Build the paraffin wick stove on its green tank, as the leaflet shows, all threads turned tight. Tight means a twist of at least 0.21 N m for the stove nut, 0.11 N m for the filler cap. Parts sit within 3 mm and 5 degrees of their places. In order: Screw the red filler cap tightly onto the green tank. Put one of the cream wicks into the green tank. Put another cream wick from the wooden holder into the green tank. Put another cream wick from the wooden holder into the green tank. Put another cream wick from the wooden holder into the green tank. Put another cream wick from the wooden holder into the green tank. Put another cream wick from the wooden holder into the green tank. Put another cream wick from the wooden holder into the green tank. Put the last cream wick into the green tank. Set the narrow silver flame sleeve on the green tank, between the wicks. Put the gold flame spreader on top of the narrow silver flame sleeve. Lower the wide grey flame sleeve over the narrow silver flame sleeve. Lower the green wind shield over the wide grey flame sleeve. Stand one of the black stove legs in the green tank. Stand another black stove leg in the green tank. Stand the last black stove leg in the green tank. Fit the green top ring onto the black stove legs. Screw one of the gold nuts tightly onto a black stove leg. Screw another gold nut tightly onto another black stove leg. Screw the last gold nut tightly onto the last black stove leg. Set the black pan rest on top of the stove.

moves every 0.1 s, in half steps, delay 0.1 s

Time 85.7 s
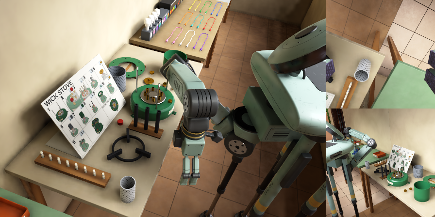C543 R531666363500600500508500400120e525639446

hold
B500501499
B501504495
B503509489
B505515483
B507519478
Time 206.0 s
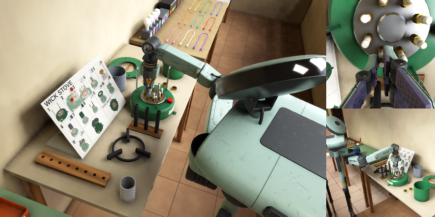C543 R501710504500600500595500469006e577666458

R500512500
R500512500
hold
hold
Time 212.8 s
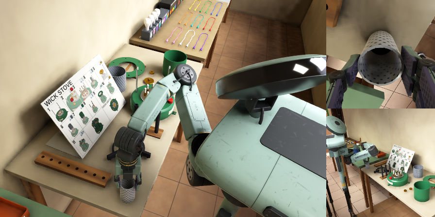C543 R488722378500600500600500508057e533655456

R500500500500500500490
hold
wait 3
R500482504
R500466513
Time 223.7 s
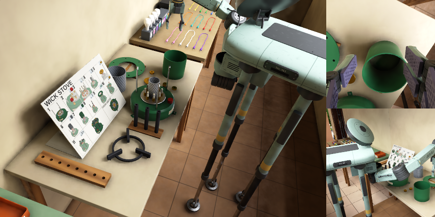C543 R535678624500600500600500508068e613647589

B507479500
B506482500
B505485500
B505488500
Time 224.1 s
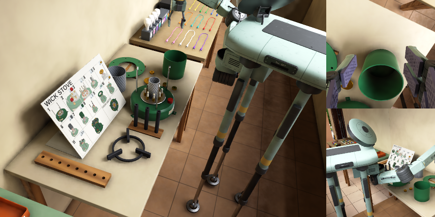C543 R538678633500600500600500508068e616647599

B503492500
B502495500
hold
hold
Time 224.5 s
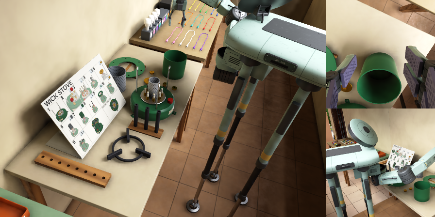C543 R539678636500600500600500508068e617647602

hold
hold
hold
R499502497500500500462
R494506488
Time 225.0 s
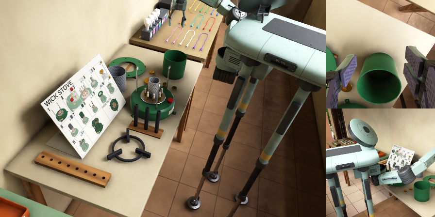C543 R539678636500600500600500508068e617647602

R485512475
R472522451
R460530430
R455536414
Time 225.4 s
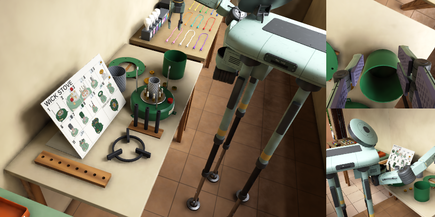C543 R535682629500600500600500508045e617647603

R452538411
R453540413
R452540411
R454540411
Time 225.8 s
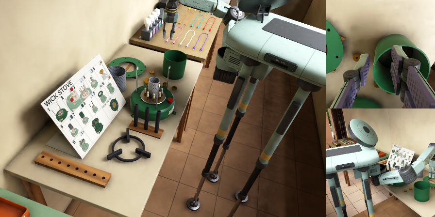C543 R525690611500600500600500508030e614647603

R454540411e455520516
R453540413e447538523
R451540412e440530518
R454546416
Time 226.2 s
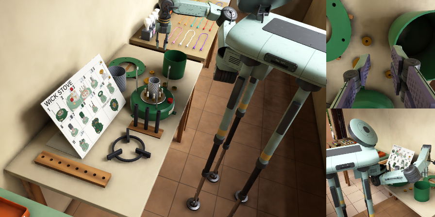C543 R516698593500600500600500508030e605651606

R456554419
R463568429
R467582440
R471584449
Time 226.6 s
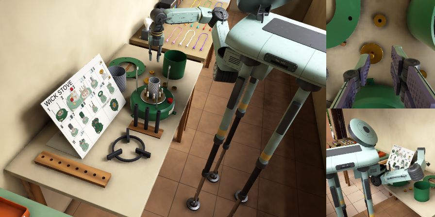C543 R507710577500600500600500508030e593653607

R474580452
R482560463
R489540477500500500500
R494518490
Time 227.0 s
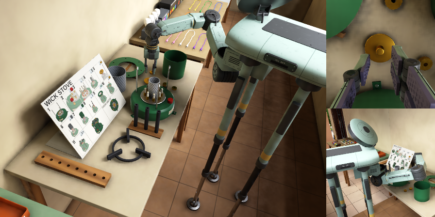C543 R503725569500600500600500508030e584658608

hold
hold
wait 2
R502512501
R502526501
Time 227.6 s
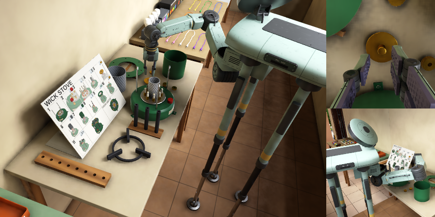C543 R502726568500600500600500508030e583658608

R502542501
R502552501e497528507
R502544501e498528508
R501528498
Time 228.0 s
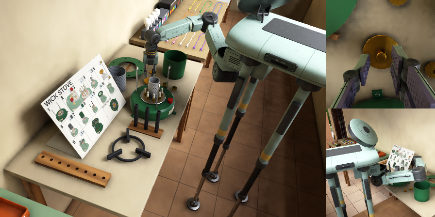C543 R502734568500600500600500508030e582662609

hold
R500504500
hold
hold
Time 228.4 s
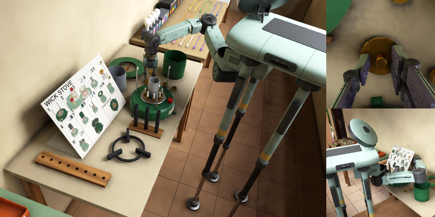C543 R502737568500600500600500508030e582664610

R500500500500500500470
hold
hold
hold
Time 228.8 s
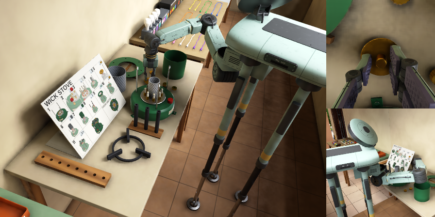C543 R503737568500600500600500508022e582664610

hold
hold
hold
hold
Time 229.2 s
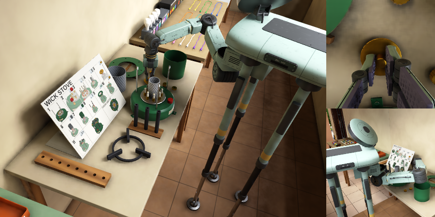C543 R503737568500600500600500508014e582664610

hold
hold
R501486498
R501468494
R503444479
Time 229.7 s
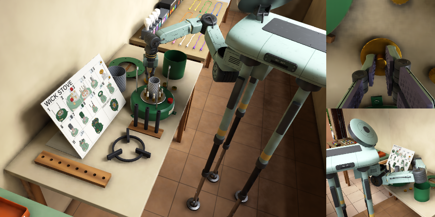C543 R503736568500600500600500508013e582664609

R505424462
R506418445e487462485
R504418436e474486490
R506420432e468490489
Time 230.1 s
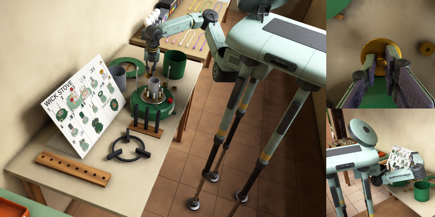C543 R504721559500600500600500508013e581657607

R507416430e468474483
R507418430e470464479
R507418430e457482479
R507420430e455484478
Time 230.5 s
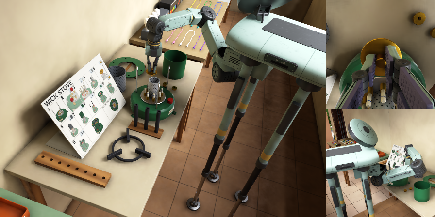C543 R505704545500600500600500508013e575652604

R507422430e459468469
R508432422e461454461
R509446411e455460459
R510474405e436490463
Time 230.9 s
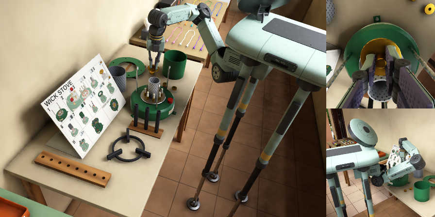C543 R507689530500600500600500508013e566646598

R507498410e434504466
R505514434
R503520461
R502514486
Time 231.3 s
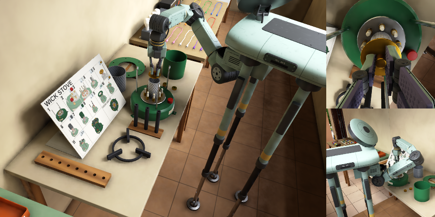C543 R508688514500600501600500508013e554644590

hold
R500500500
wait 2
R501504498502500501500
R502506496
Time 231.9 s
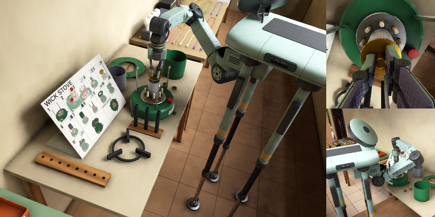C543 R508690513500600500600500508013e553644589

R502508496502500501500
R501508498
R500510500
R500510500
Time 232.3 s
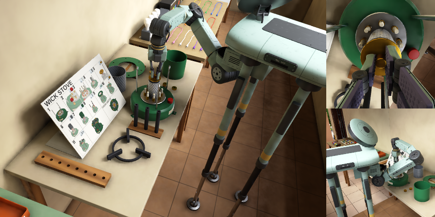C543 R509691512500600501600500508013e553644589

R500510500
R500508500
R500508500
R500508500
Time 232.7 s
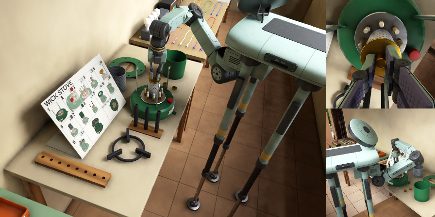C543 R509693512500600501600500508013e553644589

R500506500
hold
hold
R500502500500500500510
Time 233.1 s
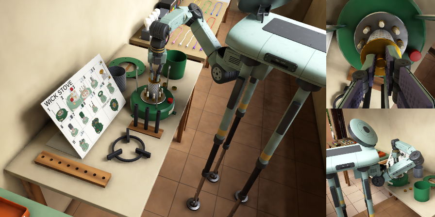C543 R509694512500600501600500508013e553645590

hold
hold
hold
hold
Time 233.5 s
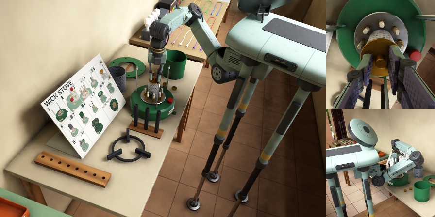C543 R509695512500600501600500508023e553645590

hold
R500482500
R498462504500500500540
R484440519502500501540e506486496
R468434540500500500540e507492499
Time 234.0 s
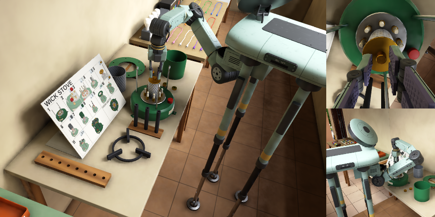C543 R508690513500600501600500508026e553643589

R444454562500500500540e506506507
R427486578500500500540e499520511
R418522578500500500540
R416544573500500500540
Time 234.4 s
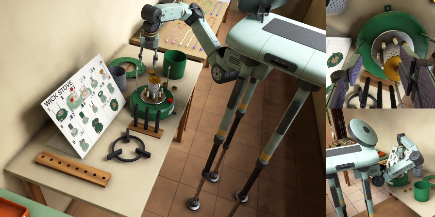C543 R496682526500600501600500508058e554644590

R417554562500500500540
R412556560500500500540
R405558555502500501540
R405558546501500503500
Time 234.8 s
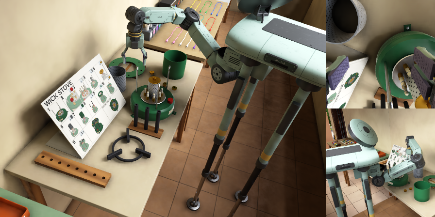C543 R479693539501600500600499507093e550651591

R403556540e450538479
R408554536e449540476
R429546524
R452534513
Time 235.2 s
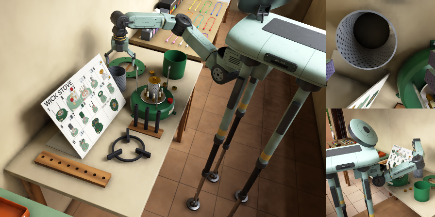C543 R460704547501600500600499507120e540659587

R475516506
hold
hold
hold
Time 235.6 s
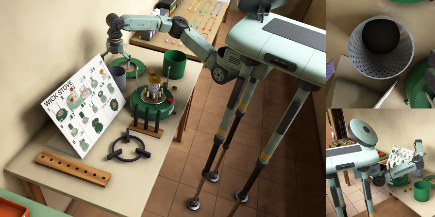C543 R456707548500600500600500507120e537661585

R501518503
R500538504
R500560504
R499568502
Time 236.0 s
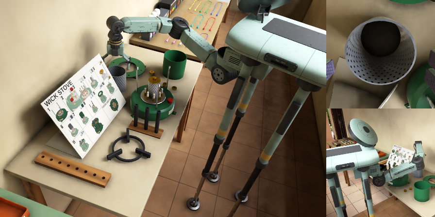C543 R456711548500600500600500507120e537663586

R500560500
R500538500
R500518500
hold
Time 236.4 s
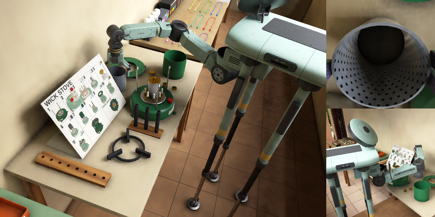C543 R456722548500600500600500507120e537668588

hold
hold
R500498500498500499460
R500500500498500499460
R500500500500500500460
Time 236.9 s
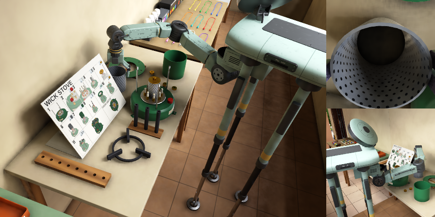C543 R456722548500600500600500507117e537669588

R500500500500500500460
R500500500500500500460
R500500500500500500490
R500500500500500500490
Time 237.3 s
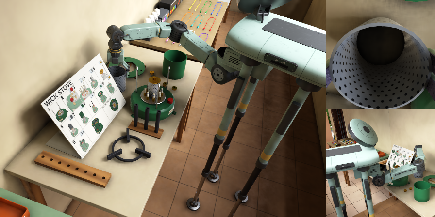C543 R456722548500600500600500507109e537669588

R500500500500500500490
hold
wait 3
R503484499
R507466499
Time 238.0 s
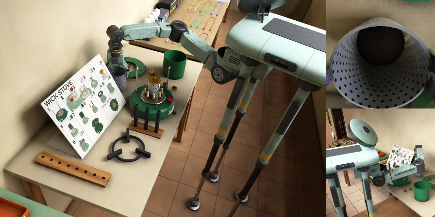C543 R456722548500600500600500507108e537669588

R526442497
R545424493
R565416489
R574416484
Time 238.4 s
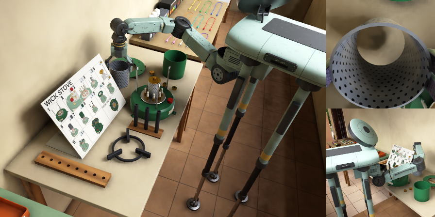C543 R462710547499600500600501507108e540663589

R577420483
R576420481e540464513
R577420479
R576418474
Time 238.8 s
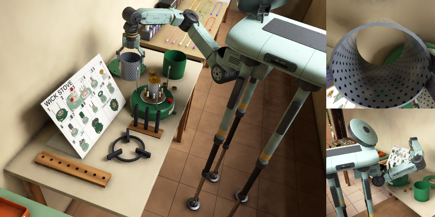C543 R478694544499600500600501507108e550654593

R574418471
R573420468
R572422461
R571426454e521460488
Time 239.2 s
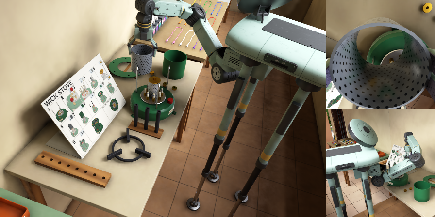C543 R493677538499600500600501507108e558646593

R569440438e512464484
R565460425e504464478
R549482411e490466469
R530498408e464486468
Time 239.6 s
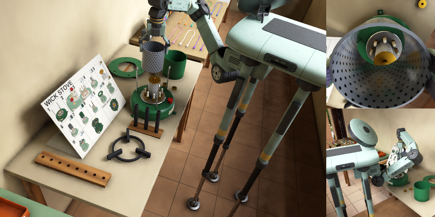C543 R506667525499600500600501507108e561638590

R514514429e450512479
R505522458e460520490
R501518485
hold
